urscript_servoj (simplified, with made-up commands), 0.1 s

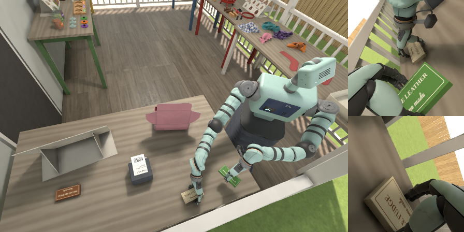R joints 59 29 4 45 61 -73 -39, 713 -345 816, 21 -23 -95, 73 68 0, 72, tips 13 -2 105, 18 79 105, 4 86 105. L joints 91 2 -63 57 68 -78 66, 569 -183 899, 1 3 -100, -86 50 0, 51, tips 13 -7 104, 18 -70 105, 3 -70 105. Torso joints 205. Base. Camera 1000 -439 1839, -59 -15 -79, -34 94 7
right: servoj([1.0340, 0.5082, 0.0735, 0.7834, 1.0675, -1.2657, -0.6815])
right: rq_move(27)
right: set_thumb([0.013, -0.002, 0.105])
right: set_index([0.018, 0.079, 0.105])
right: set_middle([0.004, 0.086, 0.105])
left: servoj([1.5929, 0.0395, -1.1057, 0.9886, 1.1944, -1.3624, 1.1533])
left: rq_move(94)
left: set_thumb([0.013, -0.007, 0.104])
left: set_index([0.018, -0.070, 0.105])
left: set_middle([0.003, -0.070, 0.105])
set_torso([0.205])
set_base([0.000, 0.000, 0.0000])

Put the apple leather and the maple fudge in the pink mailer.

right: servoj([1.0367, 0.5076, 0.0732, 0.7701, 1.0670, -1.2571, -0.6915])
right: rq_move(39)
right: set_index([0.018, 0.080, 0.105])
right: set_middle([0.003, 0.080, 0.105])
left: servoj([1.5927, 0.0388, -1.1058, 0.9861, 1.1945, -1.3611, 1.1516])
left: rq_move(141)
left: set_thumb([0.014, -0.025, 0.102])
left: set_index([0.018, -0.059, 0.104])
left: set_middle([0.003, -0.063, 0.104])
set_base([0.000, 0.000, -0.0001])
